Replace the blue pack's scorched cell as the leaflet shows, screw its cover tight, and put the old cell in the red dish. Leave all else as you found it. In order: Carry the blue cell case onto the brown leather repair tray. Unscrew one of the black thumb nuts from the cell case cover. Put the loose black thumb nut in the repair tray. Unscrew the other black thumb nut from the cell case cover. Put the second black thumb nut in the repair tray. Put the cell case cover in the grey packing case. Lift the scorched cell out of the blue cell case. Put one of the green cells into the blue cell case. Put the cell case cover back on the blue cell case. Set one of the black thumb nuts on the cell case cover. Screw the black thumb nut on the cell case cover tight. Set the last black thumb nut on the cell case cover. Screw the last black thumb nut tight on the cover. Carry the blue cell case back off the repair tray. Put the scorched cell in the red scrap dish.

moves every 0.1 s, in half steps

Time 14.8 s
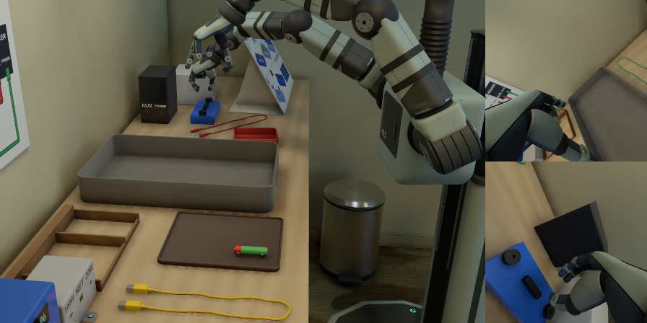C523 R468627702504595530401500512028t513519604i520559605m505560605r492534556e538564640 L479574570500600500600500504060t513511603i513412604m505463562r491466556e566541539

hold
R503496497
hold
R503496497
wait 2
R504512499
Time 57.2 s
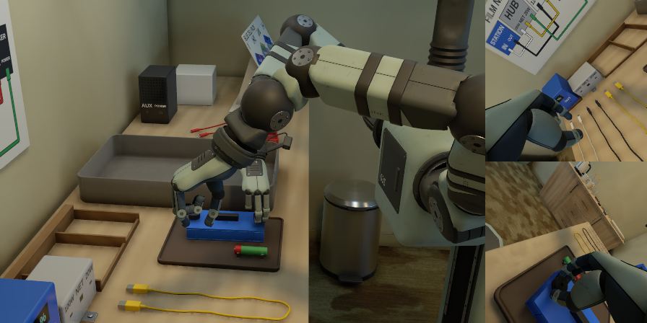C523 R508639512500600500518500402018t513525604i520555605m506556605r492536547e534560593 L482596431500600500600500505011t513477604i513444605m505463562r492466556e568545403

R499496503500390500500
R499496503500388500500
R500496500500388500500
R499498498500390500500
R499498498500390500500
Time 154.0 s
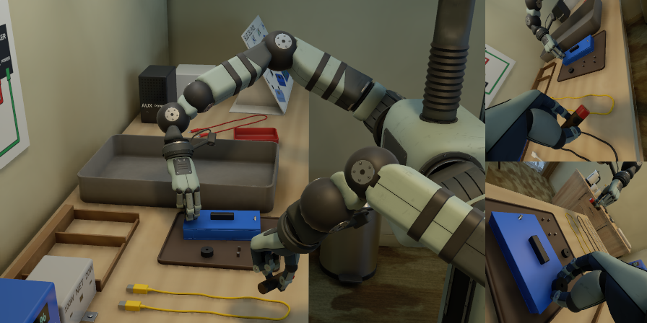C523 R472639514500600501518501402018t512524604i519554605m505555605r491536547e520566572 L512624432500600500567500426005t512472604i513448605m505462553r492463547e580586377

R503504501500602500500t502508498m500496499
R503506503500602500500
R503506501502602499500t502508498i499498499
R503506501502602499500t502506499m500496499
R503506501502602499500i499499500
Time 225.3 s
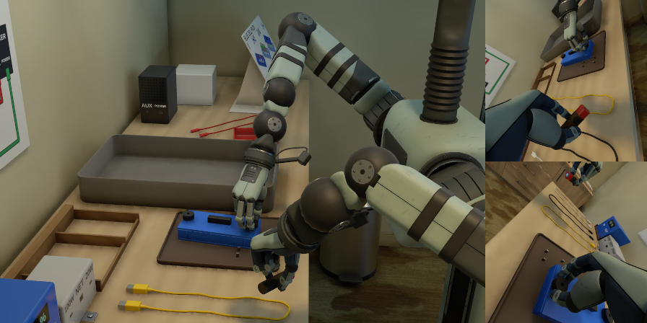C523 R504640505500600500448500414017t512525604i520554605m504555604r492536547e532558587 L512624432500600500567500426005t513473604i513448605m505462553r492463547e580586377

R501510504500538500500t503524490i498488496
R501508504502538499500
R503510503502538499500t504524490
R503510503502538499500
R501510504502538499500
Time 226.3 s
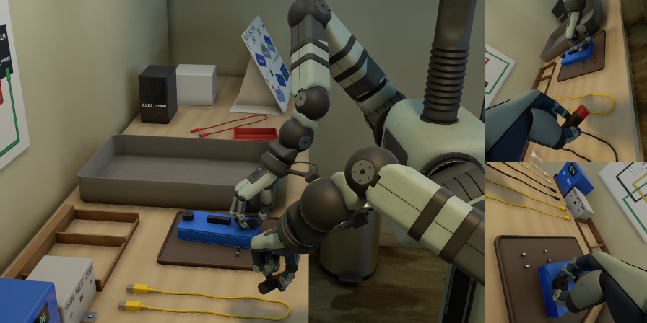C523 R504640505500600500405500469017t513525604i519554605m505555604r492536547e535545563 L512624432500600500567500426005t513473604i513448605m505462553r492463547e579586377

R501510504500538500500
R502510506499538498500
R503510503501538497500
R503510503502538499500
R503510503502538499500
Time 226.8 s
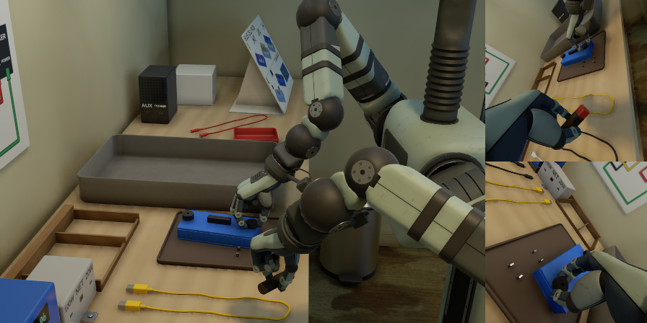C523 R505641505499600500400499503017t512525604i519554605m505555604r492536547e538543548 L512624432500600500567500426005t513473604i513448605m505462553r492463547e579586377

R503508503502538499500
R503510503499538498500
R503510503499538498500
R504510505502538499500m499488495
R504510505502538499500
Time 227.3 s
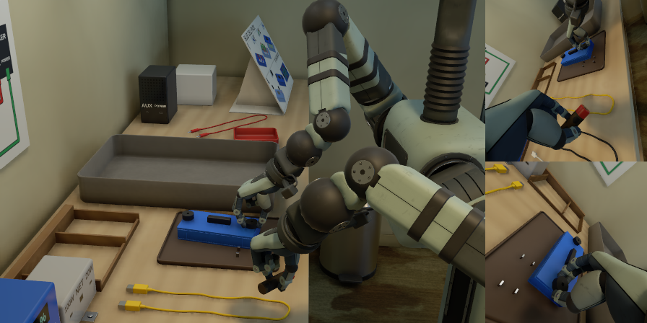C523 R504641505499600500407499538016t511526603i520554605m505555604r492536547e540543537 L512624432500600500567500426005t513473604i513448605m505462553r492463547e579586377

R503510503501538497500
R504510505499538498500
R504510505499534498500
R504510505501526497500t508523490
R504510505501518497500
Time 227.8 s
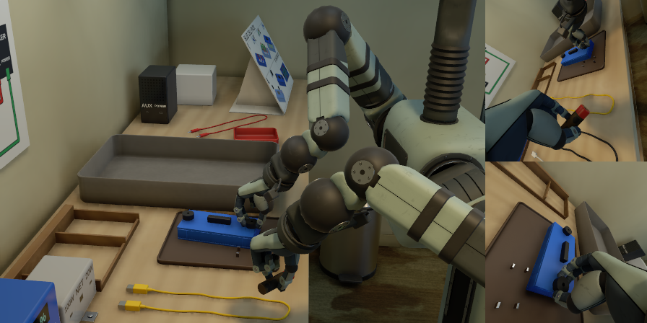C523 R504641505500600500422500563016t509526603i520554604m504555604r492536547e540546531 L512624432500600500567500426005t513473604i513448605m505462553r492463547e579586377

R506510504501514497500
R506510504499512498500
R501500502500498500500
Rt511523491
hold
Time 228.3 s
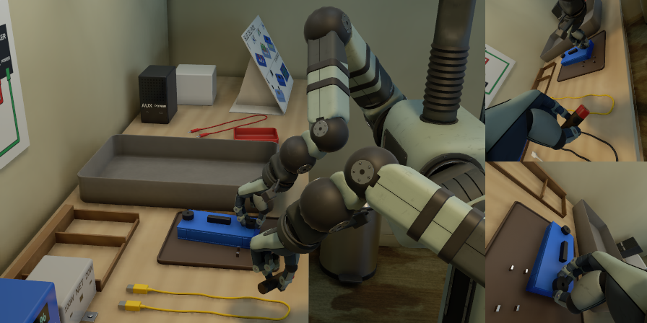C523 R504641505499600500423500564016t511526603i520554604m504555604r492536547e540546530 L512624432500600500567500426005t513473604i513448605m505462553r492463547e579586377

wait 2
R503500503t507519493i498491497m501491496
R503498503t503508498i499496499m500496499
R503488503t500499500i500501500m499500500
R503478501m499500500
R503466501i500501500m500501500
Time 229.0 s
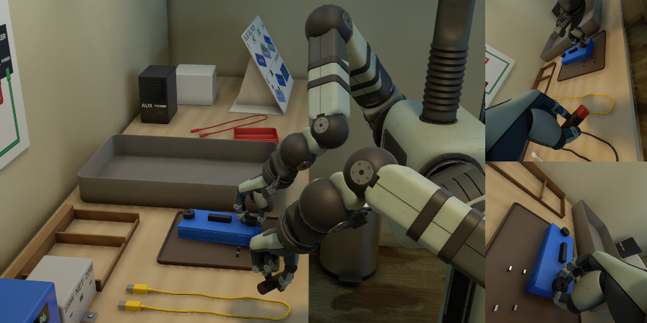C523 R504638505500600500423500564020t510524603i520556605m503556605r492536547e542545531 L512624432500600500567500426005t513473604i513448605m505462553r492463547e580586377

R503462501t501500500
R501474502t501498500i500502500m500503500
Rt501494500i500505500m501505500r500499503
Rt501494501i500504500m501504500r500498505
Rt501495501i500503500r500498506
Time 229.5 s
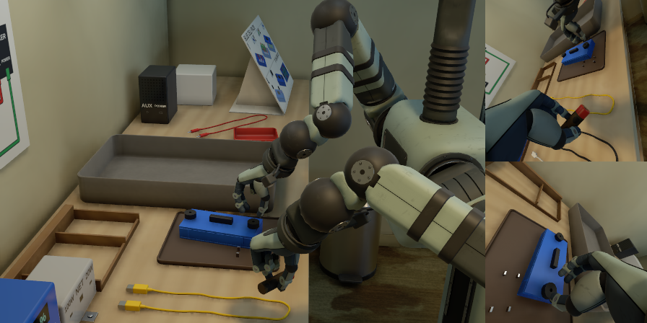C523 R504633505500600500424500565028t511520604i520560605m504560605r492535549e544542532 L512624432500600500567500426005t513473604i513448605m505462553r492463547e580586377

R503498501500498500500t501499501i500500501m501499501r500499506
R499488503501484502500t501505500i499499500m501499500
R493480505501468504500t501501500i499500500
R488484509503448507500i500499500
R482492509505430509500
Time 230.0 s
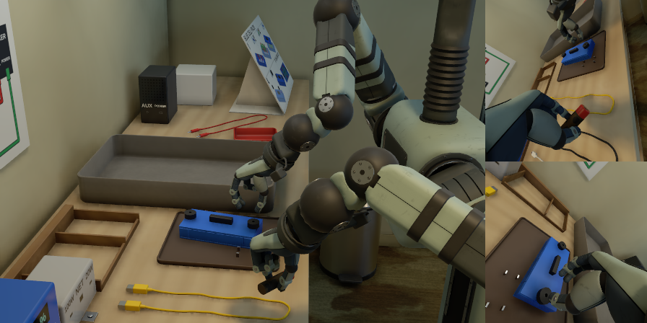C523 R502630505497600501410496544028t513520604i520560605m506560605r492534555e546539538 L512624432500600500567500426005t513473604i513448605m505462553r492463547e580586377

R480496510508418510500e489492573
R480496510510414509500
R478500510512412508500
R478500509514410510500 Lt503485495
R479500508516412509500
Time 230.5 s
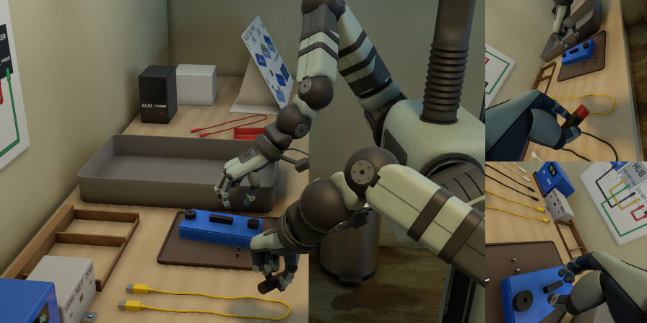C523 R496630507485599505407488464028t513519604i520559605m506560605r492534555e541540563 L512624432500600500567500426005t513473604i513448605m505462553r492463547e580586377

R482500509520414507500
R480498510523416509500
R480498510522418507500e487546571
R484498508519428505500e487536545
R486498508517442504500e491520521
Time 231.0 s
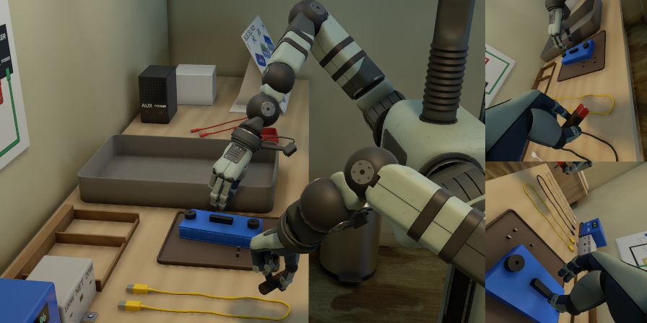C523 R490629509473596508458496409028t513519604i520559605m506560605r492534555e537551585 L512624432500600500567500426005t514473604i513448605m505462553r492463547e580586377

R493498503512466504500e493510505
R501500502505488502500e496504500
R503498501
Lt501485495
R501500502
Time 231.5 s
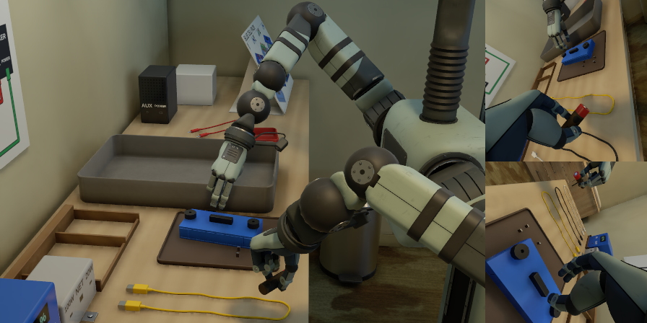C523 R488629510470595509473501404028t513519604i520559605m506560605r492534555e537552586 L512624432500600500567500426005t514473604i513448605m505462553r492463547e580586377

R501510502
R503522501
R503528501498502501500
R501530502
R501526502
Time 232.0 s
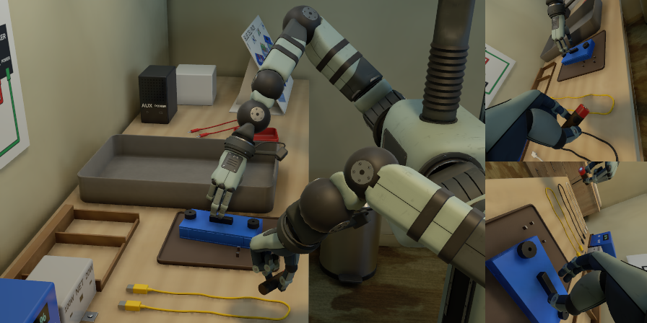C523 R488635510470595509472500404028t513519604i520559605m506560605r492534555e534554586 L512624432500600500567500426005t514473604i513448605m505462553r492463547e580586377

R503524501
R503520501
R503516501t500501500i500498500m500499500
R503508501t500504500i500495500m500496500
Ri500495500
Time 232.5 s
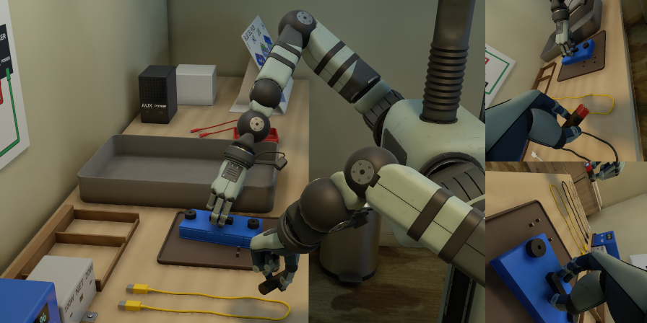C523 R488640509470595508472500404026t513520604i520558605m506559605r492534555e532556585 L512624432500600500567500426005t514473604i513448605m505462553r492463547e580586377

Rt500504500i500495500m500496500 Lt500485495
Rt500504500i500494500m500496500
Rt500504500i500494500m500496500
Rt500504500i500494500m500496500
Rt500499500i500493499m500496500
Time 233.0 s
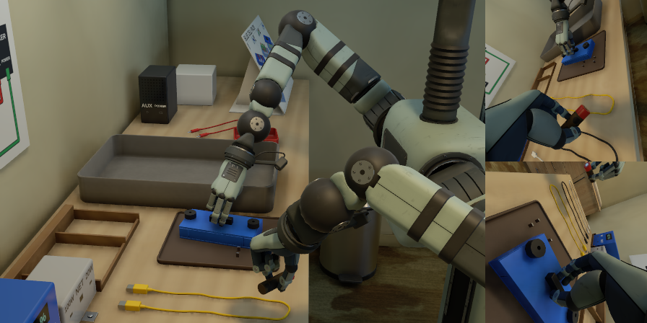C523 R488639509470595508472499404015t513525605i520551606m506552605r492534555e532557585 L512624432500600500567500426005t512473604i513448605m505462553r492463547e580586377

Ri500493499m500496500
Ri500494500m500495500
R501504504i499500500m500495500
Ri500501500m500495500
Rm500495500
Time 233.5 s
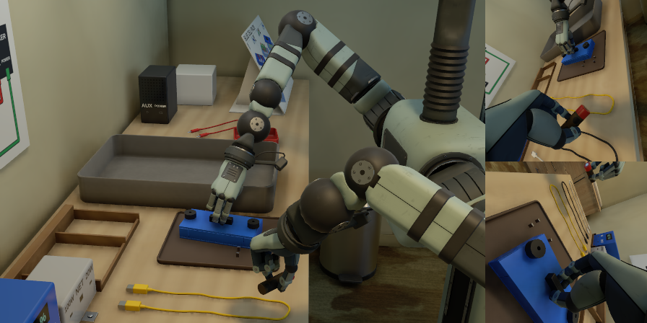C523 R488640509470595508472500404011t513523604i520546605m506546605r492534555e532557585 L512624432500600500567500426005t512473604i513448605m505462553r492463547e580586377

Rt500506499i500496499m499498499
Rt501513497i499492498m499495497r500500498
Rt502519494i498490497m499492495
Ri498490496r500500497
R502500506t501519494i497489496m499491496
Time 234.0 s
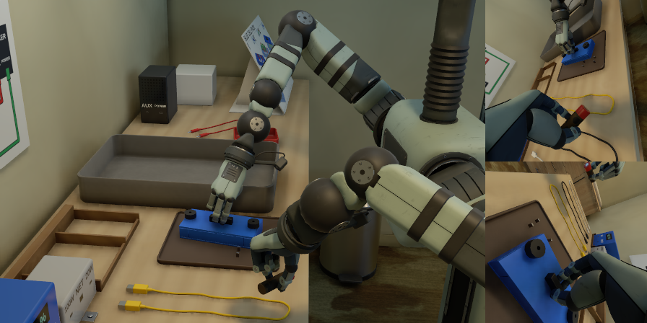C523 R488640509470595508472499404007t513525604i520545605m505545605r492534553e532557585 L512624432500600500567500426005t512473604i513448605m505462553r492463547e580586377

R502496506r500500498
R502490506r500500498
R501482504t501513496i499492497m500494497r500500498
R502474499t501515495i499491496r500500498
R502470499t502517495i498490496m500493496r500500498
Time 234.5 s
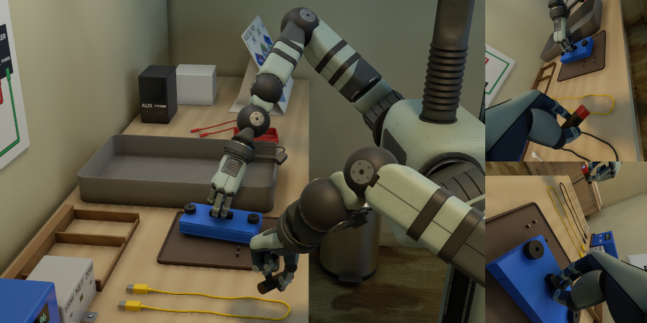C523 R488636510470595509472500404007t512525604i520544606m505545606r492534550e533555585 L512624432500600500567500426005t512473604i513448605m505462553r492463547e580586377

R503466501t502519493i497490495m500492495r500500498
R503466501r500501498
R503476501m499492496
R503490501i498489496
hold
